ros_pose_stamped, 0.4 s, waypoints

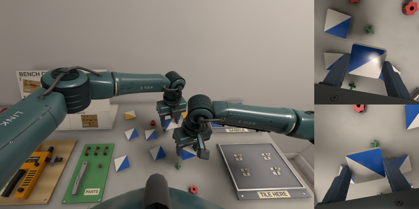R 363 -109 120, 0 1 -100, -30 95 1, 55. L 499 -57 112, 0 0 -100, 29 -96 0, 55. Base. Head 0 42. Camera 113 0 574, 74 0 -68, 0 -100 0
right_pose: {position: {x: 0.3635, y: -0.1095, z: 0.1198}, orientation: {x: -0.152, y: 0.988, z: 0.005, w: 0.003}}
right_gripper: {position: 0.0551}
left_pose: {position: {x: 0.4995, y: -0.0571, z: 0.1120}, orientation: {x: -0.989, y: -0.145, z: 0.002, w: 0.002}}
left_gripper: {position: 0.0551}
base: {forward: 0.0000, left: 0.0000, turn_left: 0.000}
head: {pan: -0.002, tilt: 0.741}

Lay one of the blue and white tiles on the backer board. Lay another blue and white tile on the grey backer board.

right_pose: {position: {x: 0.3633, y: -0.1092, z: 0.1201}, orientation: {x: -0.152, y: 0.988, z: 0.005, w: 0.003}}
right_gripper: {position: 0.0457}
left_pose: {position: {x: 0.4994, y: -0.0568, z: 0.1123}, orientation: {x: -0.989, y: -0.146, z: 0.001, w: 0.001}}
left_gripper: {position: 0.0455}
base: {forward: -0.0113, left: -0.0603, turn_left: -0.132}
head: {pan: -0.003, tilt: 0.740}
